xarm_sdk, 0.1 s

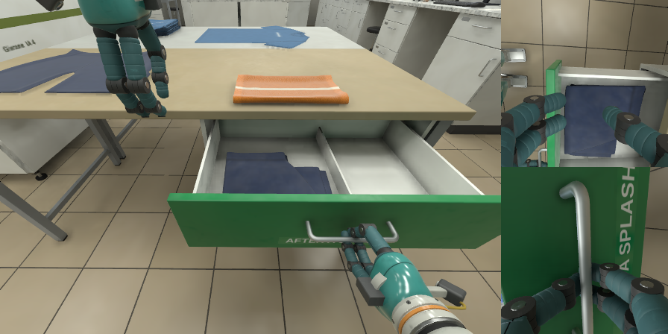R 373 -193 91, 89 -1 -46, -46 -1 -89, 0, tips 0 -5 144, 12 3 144, -12 1 146. L 470 137 318, 9 -1 -100, 100 1 9, 34, tips 0 26 145, 12 -26 146, -12 -25 146. Base. Head 0 43. Camera 192 0 438, 73 0 -68, 0 -100 0
right.set_servo_cartesian([372.7, -193.3, 90.9, -117.3, -0.6, -90.2])
right.set_gripper_position(0)
right.move_thumb(0.0, -4.7, 143.6)
right.move_index(11.5, 3.1, 144.2)
right.move_middle(-11.5, 1.3, 145.6)
left.set_servo_cartesian([470.1, 137.1, 317.7, 175.0, 0.3, 90.3])
left.set_gripper_position(232)
left.move_thumb(0.0, 26.2, 145.1)
left.move_index(11.5, -25.6, 146.4)
left.move_middle(-11.5, -25.0, 146.1)
base.move(0.0, 0.0, 0.0)
head.move(0.0, 42.9)

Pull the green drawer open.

right.set_servo_cartesian([363.1, -194.3, 89.8, -117.6, -0.6, -90.1])
right.move_thumb(0.0, 14.6, 131.9)
right.move_index(11.5, -10.0, 137.0)
right.move_middle(-11.5, -15.5, 136.2)
left.set_servo_cartesian([469.4, 137.0, 318.0, 174.9, 0.3, 90.3])
left.set_gripper_position(233)
left.move_thumb(0.0, 26.8, 145.2)
left.move_index(11.5, -25.7, 146.4)
left.move_middle(-11.5, -24.9, 146.1)
base.move(0.1, 0.0, 0.0)
